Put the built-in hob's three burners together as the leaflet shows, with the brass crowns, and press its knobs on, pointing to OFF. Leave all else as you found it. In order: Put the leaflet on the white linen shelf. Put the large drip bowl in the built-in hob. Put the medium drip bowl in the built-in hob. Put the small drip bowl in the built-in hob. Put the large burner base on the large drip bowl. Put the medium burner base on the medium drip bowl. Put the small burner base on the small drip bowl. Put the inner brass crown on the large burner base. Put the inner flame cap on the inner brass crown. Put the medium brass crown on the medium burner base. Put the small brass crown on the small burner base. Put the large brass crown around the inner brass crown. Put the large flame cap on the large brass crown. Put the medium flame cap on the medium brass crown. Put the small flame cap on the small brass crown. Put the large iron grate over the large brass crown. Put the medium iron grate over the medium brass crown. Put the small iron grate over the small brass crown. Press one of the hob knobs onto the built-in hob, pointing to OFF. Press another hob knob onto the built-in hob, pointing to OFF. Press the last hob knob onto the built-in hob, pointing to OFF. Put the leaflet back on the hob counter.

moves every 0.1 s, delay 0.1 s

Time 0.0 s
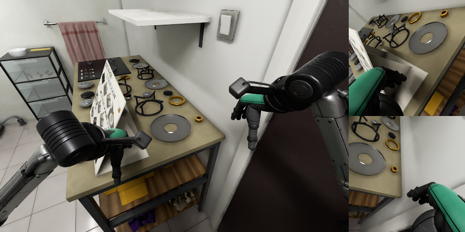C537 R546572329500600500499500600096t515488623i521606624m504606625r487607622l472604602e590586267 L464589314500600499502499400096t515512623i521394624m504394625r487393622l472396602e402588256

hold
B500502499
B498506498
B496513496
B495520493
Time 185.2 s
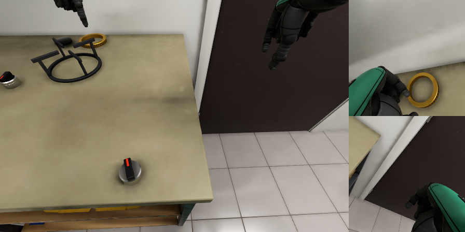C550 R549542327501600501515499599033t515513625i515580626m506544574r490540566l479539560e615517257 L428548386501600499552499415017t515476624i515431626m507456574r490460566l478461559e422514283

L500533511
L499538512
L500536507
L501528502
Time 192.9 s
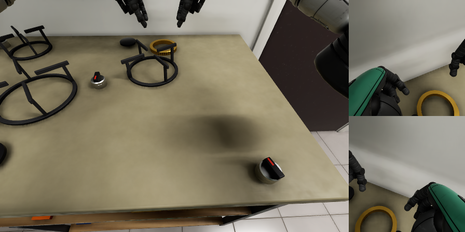C550 R504550390462593500498499600024t515519625i516574626m506544574r490540566l478539560e560524291 L476551389539592499502498400024t515480624i515426625m507456574r490460566l478461559e427523286

R501538500500499500500 L499538499500500501500
R501537499 L500536499
R500530499 L501529499
R496518500 L504518500
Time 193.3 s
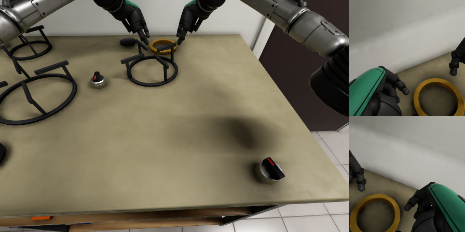C550 R505566390462593500497499600024t515519625i516574626m506544574r490540566l478539560e563531290 L476567388539592499502498400024t515480624i515426625m507456574r490460566l478461559e424530286

R492508499 L508509500
R488502499 L512502500
R488501499 L513502499i500499500
R489501500 L511503500500501500500
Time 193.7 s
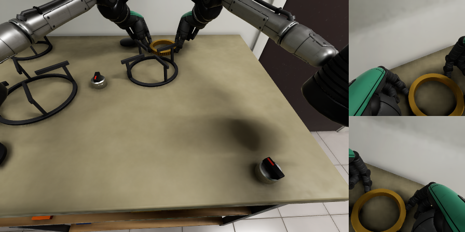C550 R502569391462593500498499600026t513519625i515575626m506544574r490540566l478539560e560532291 L479569389538592499503498400024t511480624i515425625m507456574r490460566l478461559e426531287

Lt505501501
Rt504501500 Lt507500501i501503500
Rt505502500 Lt506499501r500500499
R493501498t506502500i502496500 L508503499i501502500m500500499l500500499
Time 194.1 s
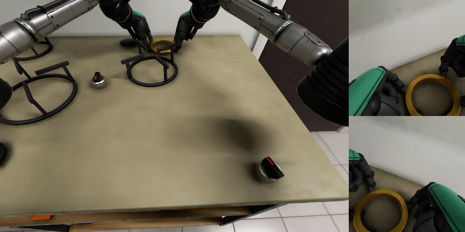C550 R502569391463593500498499600027t512518624i514577626m506544574r490540566l478539560e559532291 L479569389538592499502498400026t510481624i514423625m507456574r490460566l478461559e427531287

R493499498i502496499 L507501499t505498500r500500498
R493495499t507503500i502495499 L507498499m500500498
R493491499t507503500 L507493499
R493485498t504503500i501497500m500500499 L507486499e502491500
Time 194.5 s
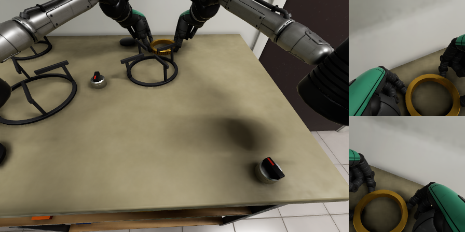C550 R501567390463593500498500600027t512517624i514576625m506544574r490540566l478539560e559531290 L479568388538593499502498400027t509482624i514422625m507456572r490460564l478461558e427530286

R493474497t503502500i501498500r500500499l500500499 L507474498e503485500
R493463495m500500498e495480499 L507463496
R495457487r500500498e508478498 L508457488
R497459476 L509457477
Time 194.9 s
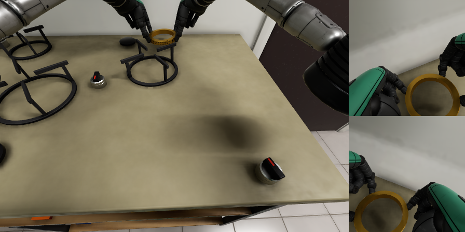C550 R502554389463593500498499600028t511518624i513577625m507544573r490540565l478539559e560525290 L480555387538592499502498400027t509482624i513422625m507456572r490460564l478461558e426524286

R498472462 L511472464
R500486451 L512486453
R501496446 L512495447
R501498445499499500500e541500485 L512497447e466498482
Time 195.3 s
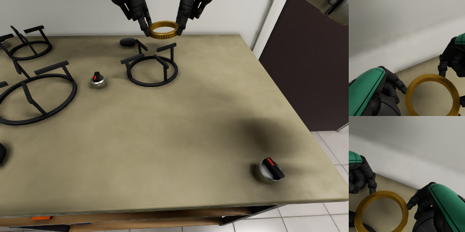C550 R503547372462593501499499600028t511518624i513578625m507544572r490540564l478539559e579524286 L482548369538593500503499400028t509482624i513422625m507456572r490460564l478461558e410522280

R501498445e535498484 L512498447e472497483
R501499445e531499483 L512498446499501498500e475498484
R501499446e528500483 L512497447e479498485
R501500448e525500484 L512498449e483498486
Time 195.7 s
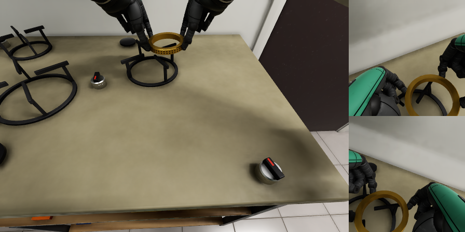C550 R506547350462593501499499600028t510517624i513578625m507544572r490540564l478539559e594523279 L484548348538592500503499400028t508483624i513422625m507456572r490460564l478461558e399521272

R500499456 L511498457e487498489
R499499466 L509499467e491498492
R497500480 L507499481
hold
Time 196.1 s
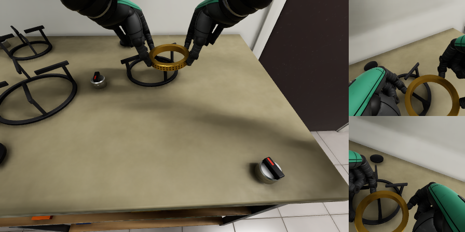C550 R507547336462593500499499600028t510517624i513578625m507544572r490540564l478539559e601523274 L486548334538592500503499400029t508483624i513422625m507456572r490460564l478461558e394520268

R495499497
hold
hold
B500503500
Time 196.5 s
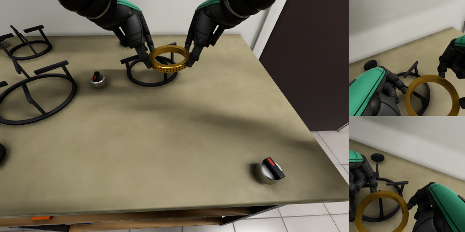C550 R507547336462593500499500600029t510517624i513578625m507544572r490540564l478539559e601523274 L486548334538592499503498400029t508483624i513422625m507456572r490460564l478461558e394520268

L505498498 B500509500
B500515500
B500521500
B500527500
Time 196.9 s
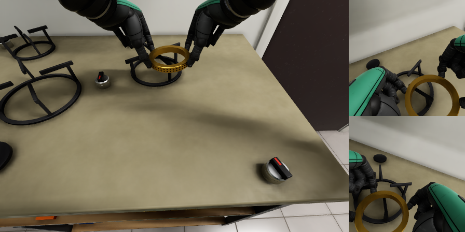C550 R507547336462593500499500600029t510517624i513578625m507544572r490540564l478539559e602523274 L486548334538592499503498400029t508483624i513422625m507456572r490460564l478461558e395520268

B500533500
B500538500
B500544500
B500549500
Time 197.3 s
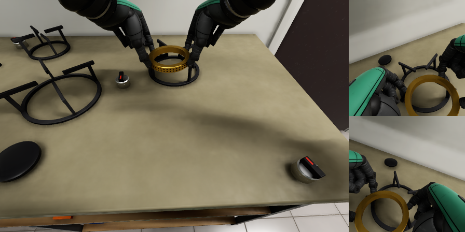C550 R507547336462593500499500600029t510517624i513578625m507544572r490540564l478539559e600523274 L486548334538592499503498400029t508483624i513422625m507456572r490460564l478461558e394520268

B500553500
B500557500
B500561500
B500564500
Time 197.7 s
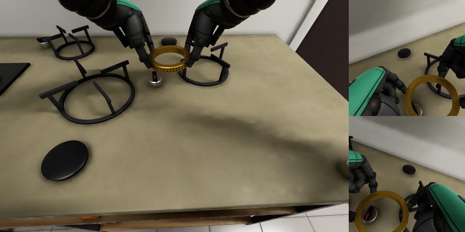C550 R507547336462593500499500600029t510517624i513578625m507544572r490540564l478539559e600523274 L486548334538592499503498400029t508483624i513422625m507456572r490460564l478461558e394520268

B500567500
B500569500
B500571500
B500572500
